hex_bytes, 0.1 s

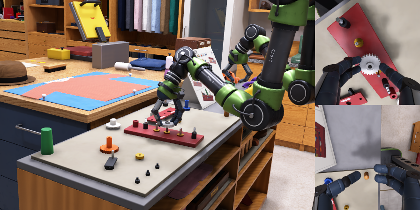R 384 326 1629, 5 100 -3, 88 -6 -47, 25, tips 0 -22 129, 12 21 131, -12 21 131. L 59 408 1251, 4 100 -1, -89 3 -45, 39, tips 0 35 145, 12 -22 147, -12 -21 146. Base. Camera 480, 1 27 96, 100 -5 0

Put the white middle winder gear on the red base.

800800800800800800CCE8008008008008008008008008007FD80681E800800800CEF800800800800800800800800800800800800
